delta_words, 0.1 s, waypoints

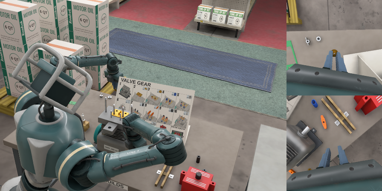R 26 1024 1107, 17 98 12, 60 0 -80, 24. L -112 1036 1695, 13 98 18, 79 0 -61, 12. Base. Camera 1165, 3 54 84, 100 -5 0

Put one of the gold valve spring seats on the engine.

R right 0 tipaway 0 L left 19 up 78 near 15 tipaway 0 close 12 B500500500
